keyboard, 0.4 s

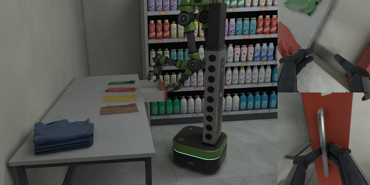R 252 742 2456, -96 26 -7, -26 -97 -2, 0, tips 0 -3 142, 12 0 144, -12 -1 145. L 101 594 2297, -52 84 17, 80 41 44, 54, tips 0 36 145, 12 -35 147, -12 -35 146. Base. Camera 1452, -1 30 95, 100 4 0

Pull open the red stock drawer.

R> d10 w1
